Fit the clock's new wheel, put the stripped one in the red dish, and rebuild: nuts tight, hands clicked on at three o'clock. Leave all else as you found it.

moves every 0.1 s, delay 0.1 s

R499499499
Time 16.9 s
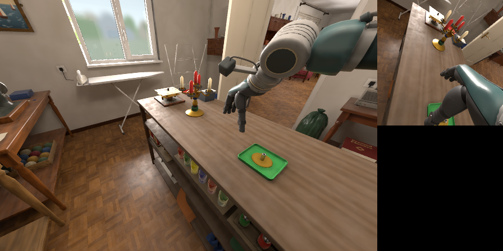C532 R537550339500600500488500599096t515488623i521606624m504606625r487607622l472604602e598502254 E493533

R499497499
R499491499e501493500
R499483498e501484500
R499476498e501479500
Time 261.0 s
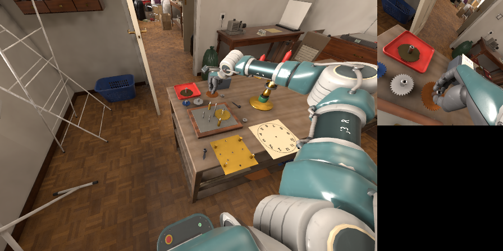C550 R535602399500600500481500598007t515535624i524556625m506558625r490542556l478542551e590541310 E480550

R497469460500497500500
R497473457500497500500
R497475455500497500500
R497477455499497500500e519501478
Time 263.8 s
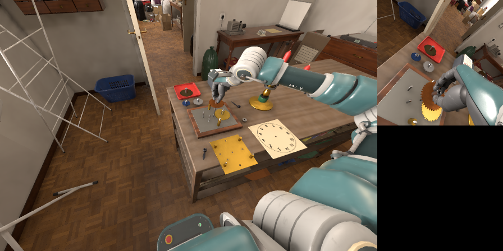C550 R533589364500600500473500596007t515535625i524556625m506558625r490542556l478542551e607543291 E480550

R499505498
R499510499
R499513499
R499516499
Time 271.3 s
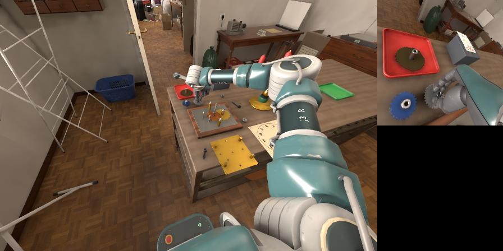C550 R515616397500600500543500590008t515533624i524555626m506557625r490540565l479539559e567543323 E480550

Rr500500497l500500497
R500498499t500508498i499496499m500495498r500500497
R500496499l500500498
R500493499i499495498r500500497l500501498
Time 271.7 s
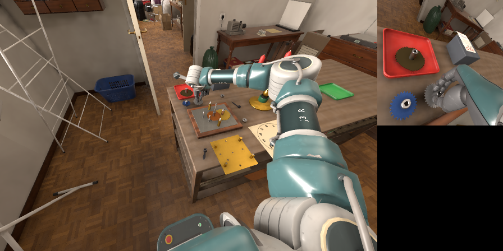C550 R515616397500600500543500590008t516534625i524556626m507557626r491540561l479539555e567543323 E480550

R499490498l500501498
R499489498r499501498
R499486498l500501498
R499483499t500510497r500501499
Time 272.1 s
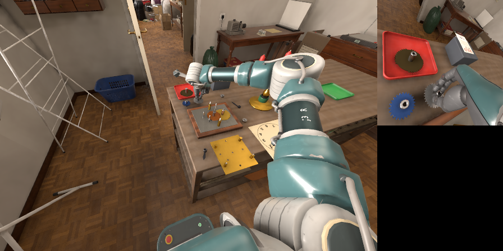C550 R515612397500600500543500590007t515534625i524555625m506557626r490540558l479540553e567541323 E480550

R500487499t501511496m499494497r500501498
Ri498495498l500501499
Rm500494497r500501499
Rt500510497r500502499
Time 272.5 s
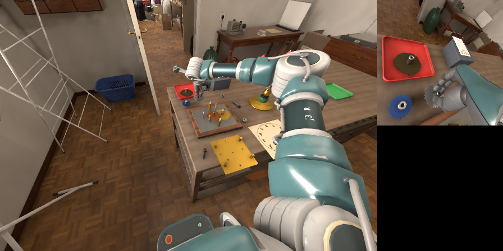C550 R515608397500600501543500590007t516534624i524555625m506557626r490541557l478541551e568540323 E480550

R499497497
R501489491500506500500
R503479484500513500500
R504473479500517499500
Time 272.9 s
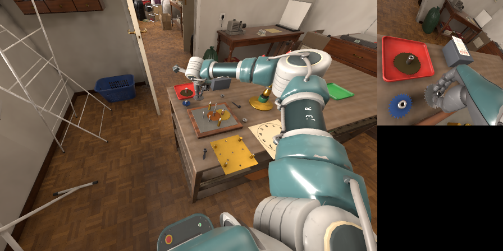C550 R515605395500600500549500587007t516534624i524555625m507557625r490543556l478542551e568538322 E480550

R505473477500517499500
R505475476500517500500
R506477475500518500500
R506480472499518500500
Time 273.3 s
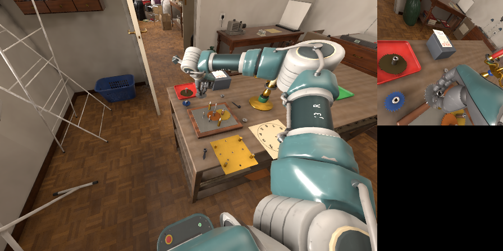C550 R518595386500600501569499573007t516534624i524555625m507557625r490543556l478542551e569533321 E480550

R506482470499518499500
R506484469499518499500e502490496
R506485469500518500500e502490496
R507487468500517500500e503486494
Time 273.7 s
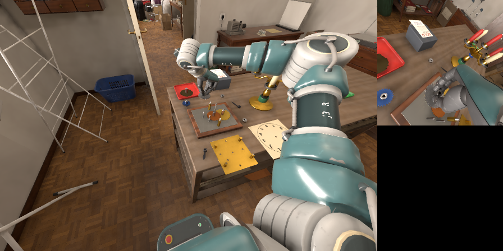C550 R520589376500600500583500555007t516534624i524555625m507557625r490543556l478542551e570530319 E480550

R507490467499517500500e501481493
R507494467499518499500e500482493
R507501469499518499500e501491496
R505512475499518500500
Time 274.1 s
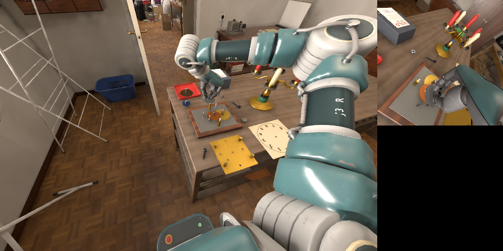C550 R523585363500600501595500532007t516534624i524555625m507557625r490543556l478542551e571523317 E480550

R504522483499517500500
R502526490500511500500
R500524495
R499514497500501500500
